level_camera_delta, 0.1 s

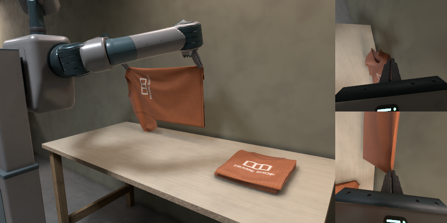R 188 11 1432, 43 74 52, 46 -68 57, 4. L -305 13 1832, 42 74 53, 46 -67 58, 3. Base. Camera 503, -1 19 98, 100 3 0

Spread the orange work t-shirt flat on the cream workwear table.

R474532467496500504499 L472531467496500503499 B500500500
